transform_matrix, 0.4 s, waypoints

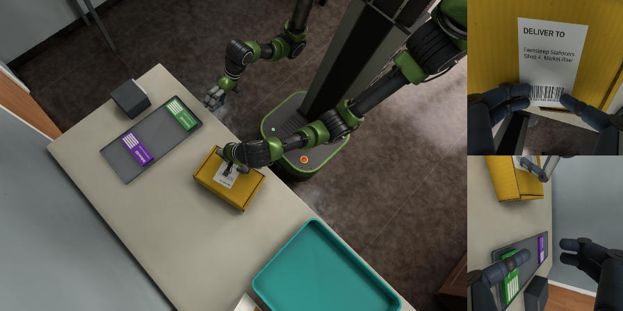R 571 -192 955, 91 19 -36, 35 8 93, 40, tips 0 -29 129, 12 28 131, -12 28 131. L 628 8 870, 2 -2 -100, 33 -95 3, 39, tips 0 29 129, 12 -27 130, -12 -28 130. Base. Camera 865 247 1943, -23 -23 -94, -74 67 2
right matrix: -0.205 0.349 0.914 0.571 0.979 0.076 0.190 -0.192 -0.003 0.934 -0.357 0.955; gripper: 0.040; thumb: 0.000 -0.029 0.129; index: 0.012 0.028 0.131; middle: -0.012 0.028 0.131
left matrix: 0.945 0.325 0.020 0.628 0.326 -0.945 -0.023 0.008 0.012 0.029 -1.000 0.870; gripper: 0.039; thumb: 0.000 0.029 0.129; index: 0.012 -0.027 0.130; middle: -0.012 -0.028 0.130
base: 0.000 0.000 0.000

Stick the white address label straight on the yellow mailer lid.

right matrix: -0.205 0.351 0.914 0.573 0.979 0.077 0.190 -0.192 -0.004 0.933 -0.359 0.954; index: 0.012 0.028 0.130; middle: -0.012 0.028 0.130
left matrix: 0.945 0.326 0.017 0.666 0.326 -0.945 -0.021 0.021 0.009 0.025 -1.000 0.867; gripper: 0.040; thumb: 0.000 0.029 0.130; index: 0.012 -0.027 0.131; middle: -0.012 -0.027 0.130
